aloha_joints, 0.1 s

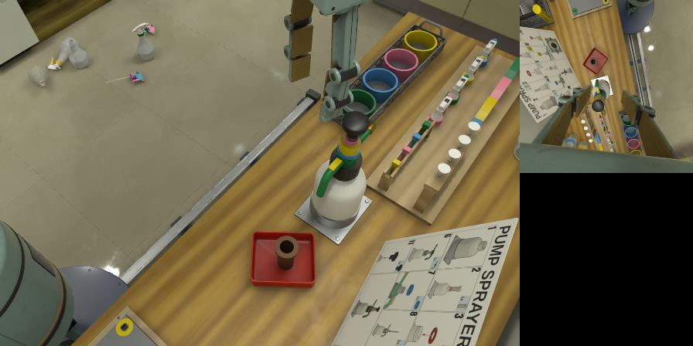R joints 40 19 95 0 65 165, 568 -450 1162, 0 0 -100, 42 91 0, 80. Torso joints 24. Base. Camera 176 -671 1597, 42 36 -83, 62 -78 -2
[0.696, 0.328, 1.666, -0.001, 1.143, 2.879, 0.45, 0.024, 0.000, 0.000, 0.000]

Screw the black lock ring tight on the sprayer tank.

done
